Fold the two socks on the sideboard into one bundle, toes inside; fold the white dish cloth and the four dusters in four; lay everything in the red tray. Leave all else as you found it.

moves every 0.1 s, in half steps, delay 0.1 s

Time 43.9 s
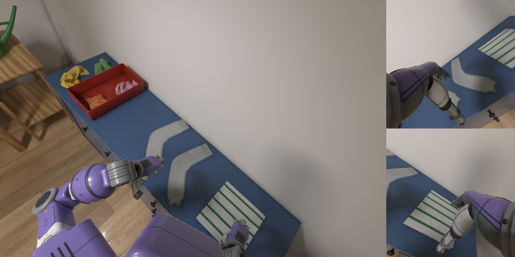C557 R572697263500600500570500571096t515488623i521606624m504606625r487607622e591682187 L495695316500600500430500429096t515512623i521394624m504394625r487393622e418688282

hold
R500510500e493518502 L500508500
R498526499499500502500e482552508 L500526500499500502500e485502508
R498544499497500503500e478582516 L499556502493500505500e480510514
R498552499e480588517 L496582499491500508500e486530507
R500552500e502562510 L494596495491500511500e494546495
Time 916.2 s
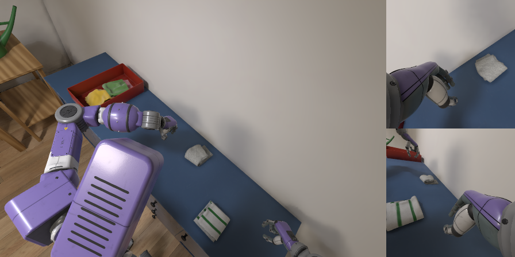C557 R620713266470595509504491600013t515527624i515567625m507543574r490540566e580666191 L509710375498600498433497426026t515473624i524432625m506433625r490460566e417664356

B500495500
B500497500
hold
hold
hold
Rt500498501i500503501m500500502
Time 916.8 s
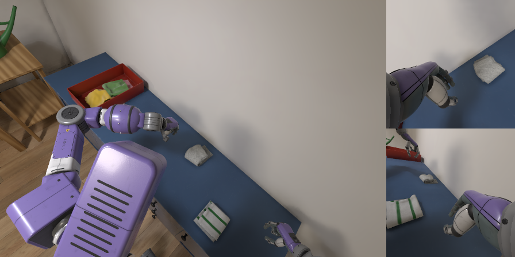C557 R621713265470595509504491600013t515527624i515567625m507543574r490540566e582666189 L511710374498600498433497426026t515473624i524432625m506433625r490460566e419664354

Rt500488502i501513502m499499513
Rt500475502i504525502m498515536
Rt500470500i505531499m498545547
Rt500472497i507524497m500556535
Ri506514497m502546515
Rm502526502
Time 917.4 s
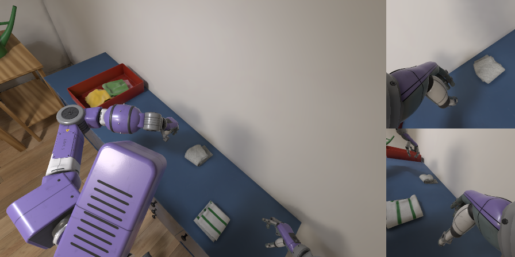C557 R621713265470595509504491600079t515496625i520600626m504581624r490540566e582666189 L511710374498600498433497426026t515473624i524432625m506433625r490460566e419664354

hold
hold
R484506510497508497500t500505501i500499500m500500499 L518506497499500502500t500502500i500499500m500498500
R467510519493516496500t500511501i500493501m500493499 L538512493499502502500t500508500i500493500m500493500
R459512523491518495500t500515501i500488501m500488500 L546514492499502502500t500510500i500491500m500490500
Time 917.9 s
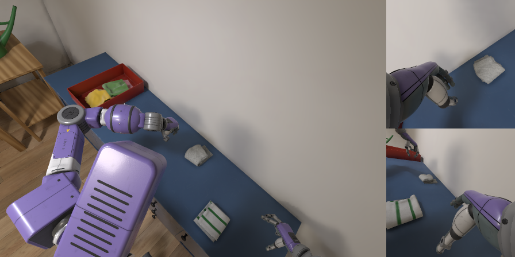C557 R620714266471595509506492600096t515489623i524605625m506606626r490540566e581665188 L512710373498600497433496426026t515474624i524432625m506432625r490460566e421664354

R461510524492518493500t500513500m500488500 L545514494497502503500
R462510523492518493500t500512500m500488500 L543514493497502503500
R461512524491520495500t500513500i500494499m500488500 L545514491499502502500
R461512524491520495500t500508500i500490499m500488500 L543512493499502502500
R460512521491518495500t500506500i500490500m500489500 L543512493499502502500
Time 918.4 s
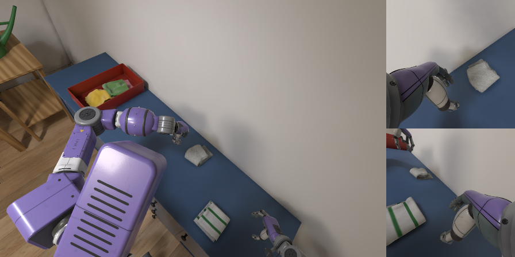C557 R609717272477597506524500597065t515510624i524591626m506588625r490540566e579664182 L524714371495600495432493427046t515483624i524423625m506423625r490460566e434667356

R460510521491518495500t500503500i500490500m500495500 L543512493499502502500
R461510524491518495500i500495500m500497500 L545514494499502502500
R461512524492518493500t500499500i500499500 L545514494499502502500e546500495
R461512524492518493500t500505499i500498499m500496499r500500499 L545514494497502503500e546498492
R467512519493516496500t500501500i500499500m500499500r500501500 L539512494497502500500
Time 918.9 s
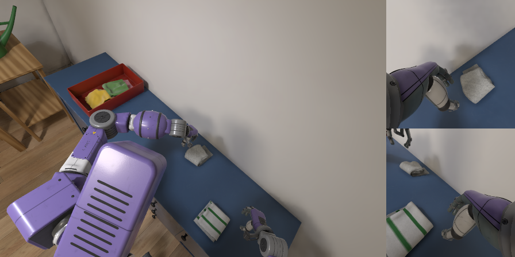C557 R599720278483599501540506591047t515516624i524579625m506578625r490540566e580664183 L536718369493600493431490429046t515483624i524423625m506423625r490460566e447668355

R471516518493514499500t500506500i500496500m500497500r500500499 L535516496497504500500
R475520513493512499500t500498500i500500501m500501500r500500501 L531518498
R475516513491510498500t500498500m500501500 L531516498499502502500
R475516513491510498500i500501500 L531518498499502502500
R474518515493512499500e509500526 L531518498499502502500
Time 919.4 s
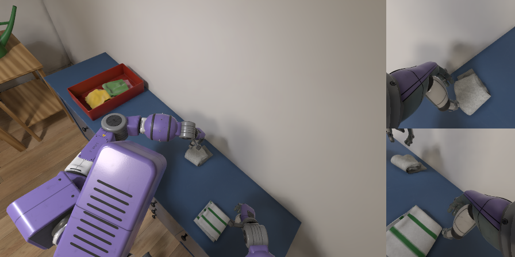C557 R591724282486599496552511585044t515518624i524577626m506576625r490540566e582665189 L546722368491599491429487431046t515483624i524423625m506423625r490460566e457670352

R475518513491512498500 L531518498499502502500
R474516515493510496500 L531516498497502503500
R474516515493510499500 L531516498
R475518513491510498500 L531518498499502502500
R475518513491512498500 L531518498499504502500
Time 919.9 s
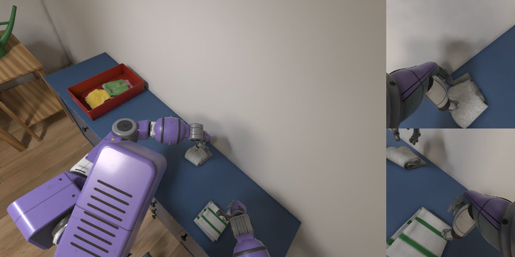C557 R584729286487599490560516578045t515517624i524577625m506577625r490540566e584667197 L554727368489599489428484432046t515483624i524423625m506423625r490460566e467672348

R475516513493510499500 L528514498
R485510508496506499500 L518508497
L506502500500500500500
hold
hold
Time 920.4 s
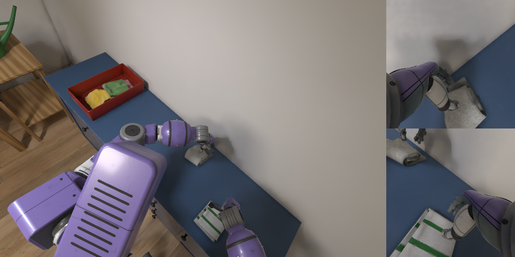C557 R580732288487598486566519573045t515517624i524577625m506577625r490540566e585669203 L560730367487598488427483434046t515483624i524423625m506423625r490460566e474673345

R502506501 L503508503
R502510501 L506516505
R500514500 L507520504
R500514500 L507518504
R499512502 L509518502
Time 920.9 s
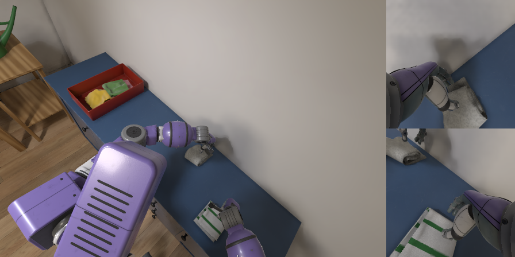C557 R580734288487598486566519573045t515517624i524577625m506577625r490540566e585670204 L561732368487598488427483434046t515483624i524423625m506423625r490460566e475674344

R499512502 L507518504
R500514500 L503516503
R500516500 L502516501
R500516500 L500516500
R500516500 L500516500
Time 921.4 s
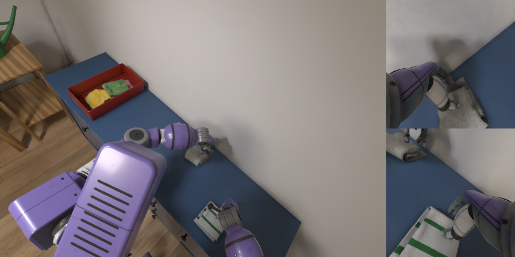C557 R580738288487598486566519573045t515517624i524577625m506577625r490540566e584671204 L562737369487598488427483434046t515483624i524423625m506423625r490460566e477677342

R500514500 L500516500
R500514500 L500516500
R500512500 L500512500
R500508500 L500508500
R500506500 L500506500
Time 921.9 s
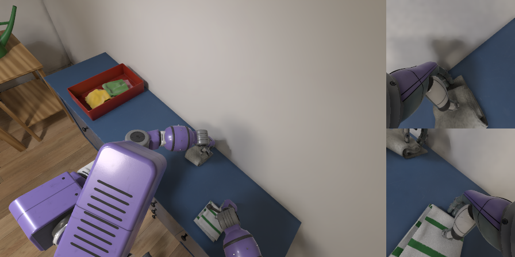C557 R580742288487598486566519573045t515517624i524577625m506577625r490540566e584673205 L562741369487598488427483434046t515484624i524423625m506423625r490460566e478679341

R498508499 L500506500
R498508499 L498508499e502496501
R500506500 L498508499
hold
R501502498
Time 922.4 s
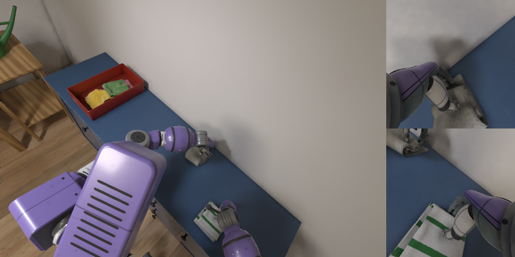C557 R579744288487598486566519573045t515517624i524577625m506577625r490540566e584674205 L562743368487598488427483434046t515484624i524423625m506423625r490460566e478678341

hold
hold
hold
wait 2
R500502500503500497500 L500502500501500498500
R498502499505500494500t500499501 L500504500504500495500
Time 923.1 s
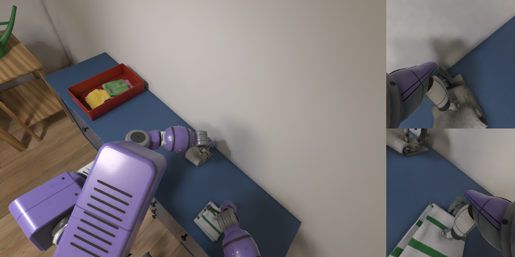C557 R580744288488598487566518573045t515516624i524577625m506577625r490540566e584674204 L562743368488599488427483434046t515484624i524423625m506423625r490460566e478679341

R497502497507500495500 L498506499505500494500
R497504500507500495500 L498506499505500494500
R498506499507500495500 L498508499504500495500
R498506499505500494500 L498508499504500495500
R498506499507500492500 L498508499505500494500
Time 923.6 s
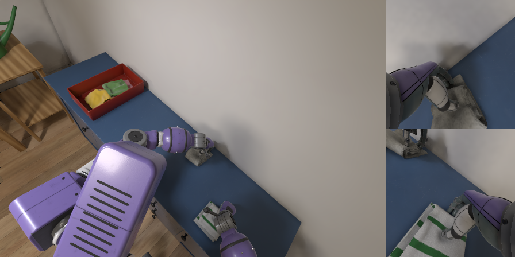C557 R579744288492599492567511573046t515516625i524577625m506577625r490540566e584675202 L562744368492599492426489433046t515484624i524423625m506423625r490460566e475680342

R497508497505500494500t500500499 L499510502507500495500
hold
R501508498501500498500 L499512502
Rt501500500
Lt501499500
hold
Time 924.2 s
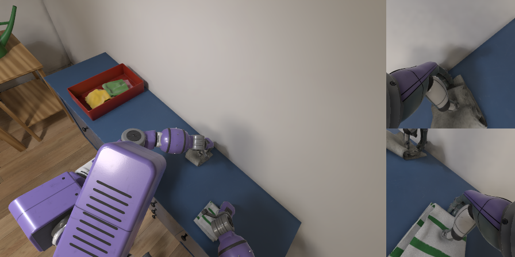C557 R579744288496600495567506574046t515516624i524577625m506577625r490540566e583675201 L562744368495600495426493433046t515484624i524423625m506423625r490460566e473680343

R500508500t501501501
L500510500500500500500
R500506500499500502500 L500510500499500502500t501499501
R500506500496500505500 L500508503497500503500
R502506501495500506500 L500506503496500505500t501499501
R502506501493500505500 L500506500496500505500
hold
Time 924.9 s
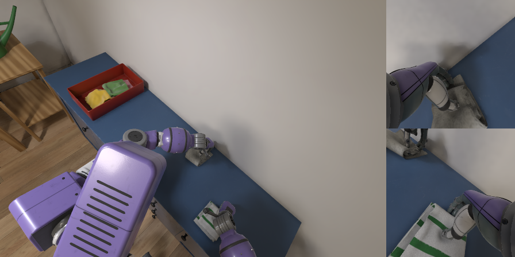C557 R579744288492599492567511573045t515516625i524577625m506577625r490540566e583675202 L562744368491599492426488433046t515484625i524423625m506423625r490460566e475680342

Lt501499500
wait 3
Rt501505500i500495500m500495500 Lt500494499i500504500m500505500
Rt500505500
Rt500505500i500495500m500495500 Lt500495500i500504501m500505500
R500504500t500506500i500495500m500495500 L500506503t500496500i500504500m500505500
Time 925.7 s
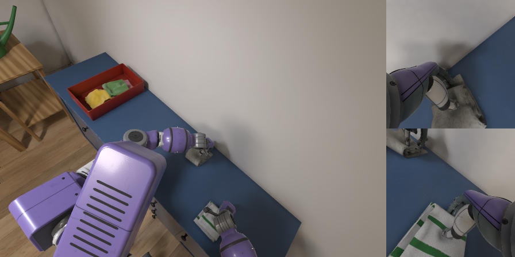C557 R579744288492599491567512573041t515517625i524573625m506573625r490540566e584675203 L562744368491599492426488433040t515481624i524426625m506426625r490460566e476680342

Ri500495500m500495500 Lt500496500i500504500m500505500
Rt501506500i500495500m500495500 Lt500495500i500506500m500505500
Rt501507499i500494500m500495500 Lt500494500m500505500
Rt501508499i500494500m500495500 Li500505500m500505500
Ri500494500m500495500 Lt500493500i500506500m500505500
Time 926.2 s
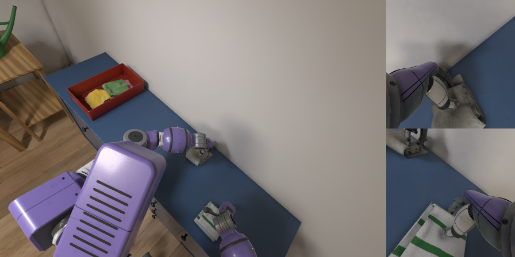C557 R579744288492599491567512573031t515520625i524566626m506566625r490540566e584675203 L562743368491599492426488433032t515480625i524433626m506433625r490460566e476680342

Ri500494500m500495500 Lt501493499i500505500m500505500
Rt500506500i500494500m500495500 Lt501497499i499505500m500505500
Ri500494500m500495500 Li499506500m500505500
Rt500501500i500493500m500495500 Li500506500m500505500
Ri500493500m500495500 Li500506500m500505500
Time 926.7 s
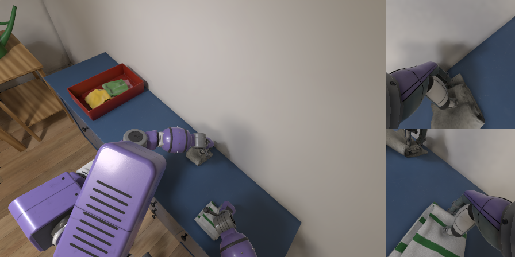C557 R579744288492599491567512573018t515524625i524557626m506558626r490540566e584675203 L562743368491599492426488433022t515478624i523441626m506442625r490460566e476680342

Ri500493499m500494500 Lt500498500i500506500m500505500
Ri499492498m500494500 Li500506500m500506500
Rm500494499 Li500507499m500506500
Rm500493499 Li500506498m500506499
Rt501509499m500497498r500500499 Lt501494500i499503499m500502499
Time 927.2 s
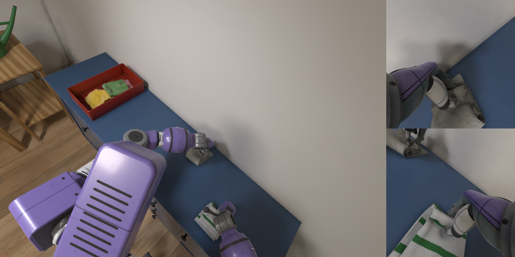C557 R579744288492599491567512573012t515522625i524548625m506551626r490540566e584675203 L562743368491599492426488433014t515479625i524450626m506449626r490460566e476680342

Rt501514498i498496499m499496498r500500497 Lt501489499i499503499m500503498r500499498
Rt501517497i498494498m499495497 Lt501485497i498504498m499504497r500500497
Rr500500497 Lt501485497i498506498m499505498
Rr500500497 Lm499505498r500500497
Rt501516497m500495498r500500497 Lr500500497
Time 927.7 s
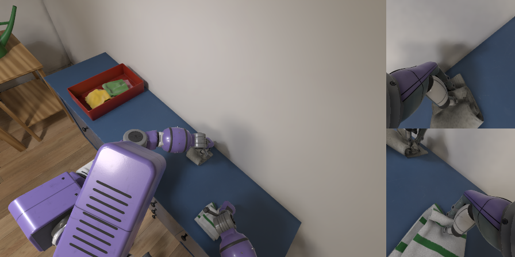C557 R579744288492599491567512573008t514525625i524547625m506549625r490540563e584675203 L562743368491599492426488433007t515474624i523453624m506452625r490460564e476680342

Rr500500497 Lt501487497
Rr500500497 Lr500499497
Rt501517496m499494497
Rr500501497 Lr500499497
Lm500505498r500499497
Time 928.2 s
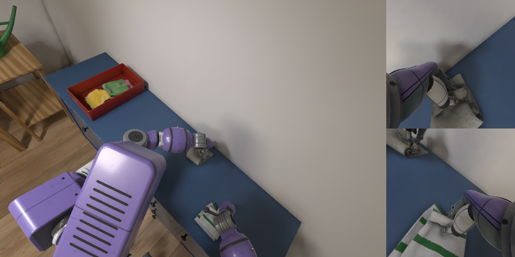C557 R579744288492599491567512573007t515525625i524547624m507549625r490540559e584675203 L562743368491599492426488433006t514474624i523454624m506452625r490459559e476680342

Rt502523494i497493497m499492496r500501499
R501502498t503529491i496490495m499489494r500502499e502492501 Lr500499498
R501500498t503530490 Lr500499499
R503498500m499489494
R500498500i498489495
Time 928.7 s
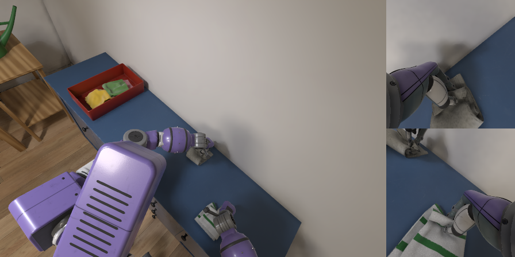C557 R579744288492599491567512573005t514526625i522546624m503547625r490543556e584673203 L562743368491599492426488433006t515474624i523454624m506453625r490457556e476680342

R500496500
R500494500
R498488499
R497486497
R497484497
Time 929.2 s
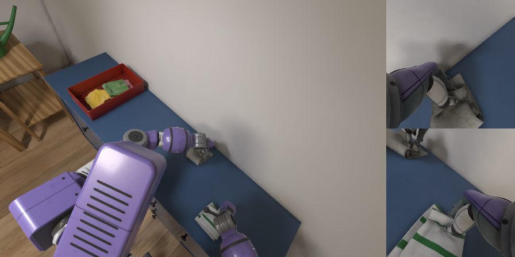C557 R579742288492599491567512573005t515527625i522548625m507547625r490543556e584673202 L562743368491599492426488433006t515474624i523454624m506453625r490457556e475680342

R497484497501500498500
R498484499
R498484499
R497484497
R497484497
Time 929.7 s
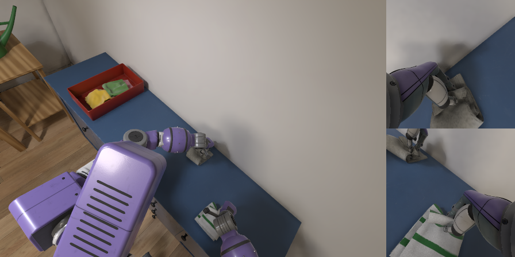C557 R578737287493599492567511573005t515527625i522548625m507547625r490543556e584671200 L562743368491599492426488433006t515474624i523454624m506453625r490457556e475680342

R497486497500500500500
R497490497
hold
hold
R502500501
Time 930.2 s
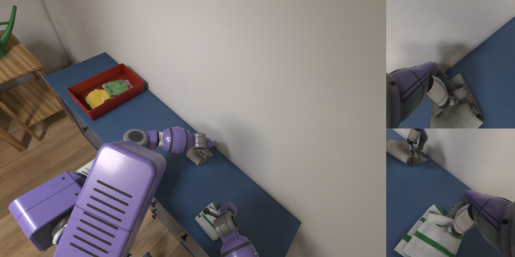C557 R577734286493599492567511573005t515527625i522548625m507547625r490543556e584670199 L562743368491599492426488433006t515474624i523454624m506453625r490457556e475680342

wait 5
L500504500t501493499i501496501m500496500r500501502
L500502500t501503500i503479503m501480501r500501505
L499500502500500500500t500511500i502474501m500470500r501503507
L499500502t500513500i500473500m500475500r501502507
L498500499t500512500m499485500r500501505
